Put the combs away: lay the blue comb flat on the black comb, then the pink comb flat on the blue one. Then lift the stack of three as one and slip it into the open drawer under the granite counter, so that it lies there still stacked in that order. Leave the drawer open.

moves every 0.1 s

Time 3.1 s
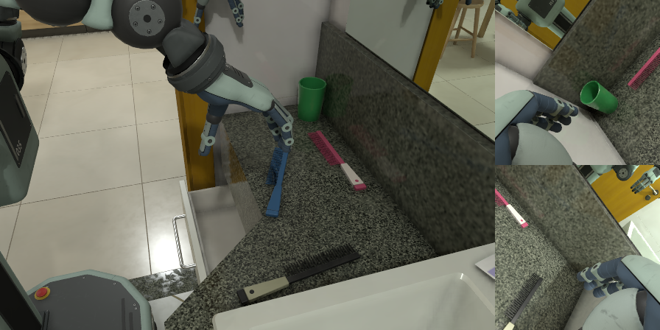C539 R496573346500600500596500527081t513490603i518589604m503590605r489590602e407514355 L481572458500600499404500472081t513510603i518411604m503411605r489410602e385516454

R499499500 L499499500
Rt506503501i500503499m500501500
Rt531522501i501508497m500508499r500503499
Rt548548489i503521488m500521494r499511496
Rt542569472i504526481m500528489r497523487
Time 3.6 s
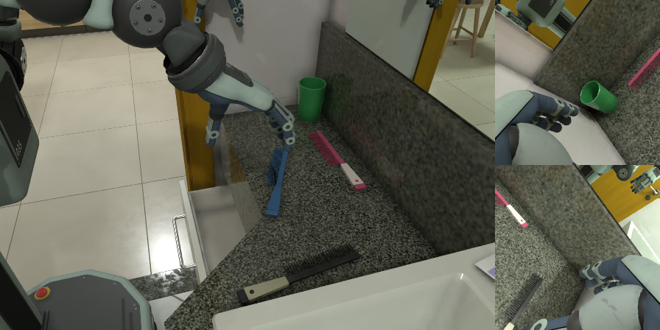C539 R497572347499600500596501527077t543509604i519598600m503599604r489594601e407514355 L481572458500600499404500472081t513510603i518411604m503411605r489410602e385516454

Rt509574461i504522481m500525486r496526483
Rt488552469i502512488m500518487
Rt482527485i501504496m501508493
Rt491508496i501502498m501501499r500503497
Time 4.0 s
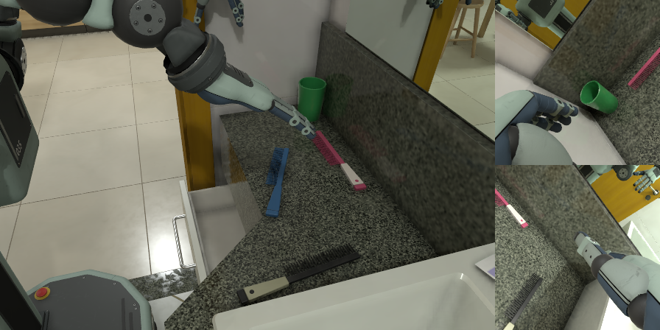C539 R497572347499600500596501527027t554582565i522617586m503627588r485620584e407514355 L481572458500600499404500472081t513510603i518411604m503411605r489410602e385516454

Rt495498505i501495505m500476515r500491508
Rt491491511i502485512m500429511r503450518
Rt485486513i502479514m501412476r505417495
Rt480486509i502486509m501437452r505427458
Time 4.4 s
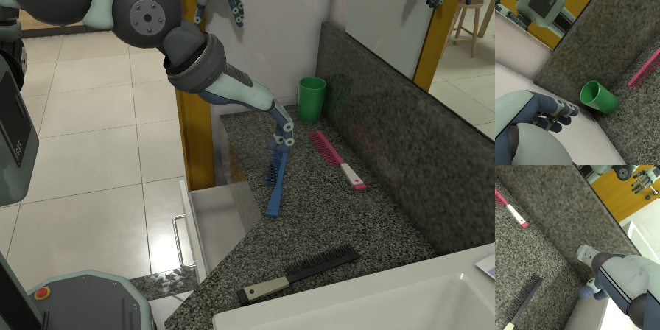C539 R497572346499600500596501527000t542576575i524604596m504556599r490568601e407514355 L481572458500600499404500472081t513510603i518411604m503411605r489410602e385516454

Rt486491504i500490505r502463449
Rt492495501i499494503
Rm500500494
Rt499498501m500501496r500501497
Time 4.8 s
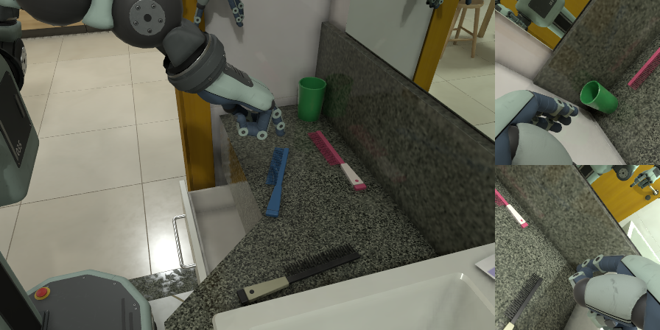C539 R497572346499600500596501527000t528567579i524593602m505533557r492531551e407514355 L481572458500600499404500472081t513510603i518411604m503411605r489410602e385516454

R501503504500500499500i500499500
R505508510t500499500r500500499
R511515520501500498500t500499500m500500499
R517521529501500496500 L499500500
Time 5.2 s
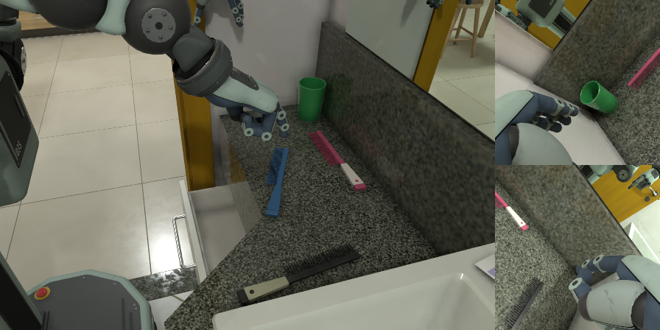C539 R499576351501600500596499527000t527566579i524592602m505534554r492532549e410516358 L481572458500600500404500472081t513510603i518411604m503411605r489410602e385516454

R521526534501500495500
R522529538501500495500
R523529539502500495500e520511511
R523529539502500495500e520508500
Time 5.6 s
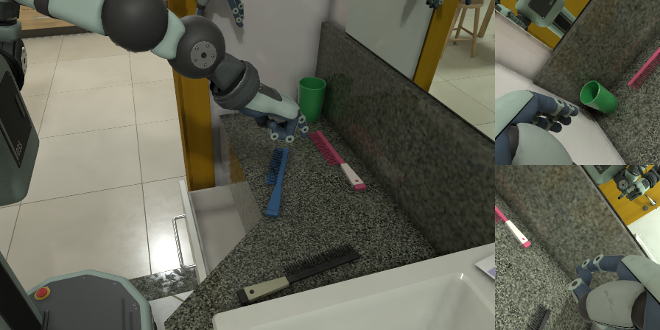C539 R510588367508600502596492527000t527565579i524592602m505534554r492532549e417520365 L481572458500600499404500472081t513510603i518411604m503411605r489410602e385516454

R523529538502500495500e523508497
R523529538501500495500e527511498
R523529539501500494500e530515498
R523529539502500494500e531520501
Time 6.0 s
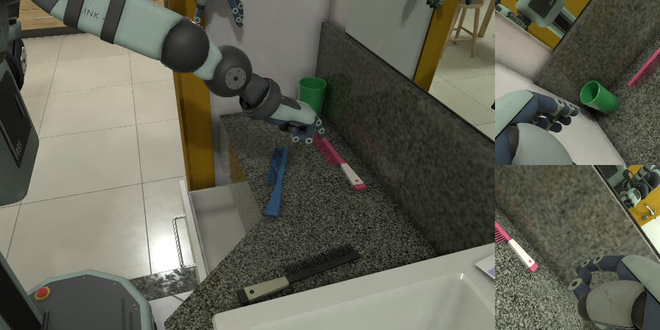C539 R520601384515599504595485527000t527565579i524592602m505534554r492532549e428525364 L481572458500600499404500472081t513510603i518411604m503411605r489410602e385515454

R523529539502500495500e532525505
R523529538501500495500e531529511
R523529538501499494500e530533513
R523530539501499494500e528538515
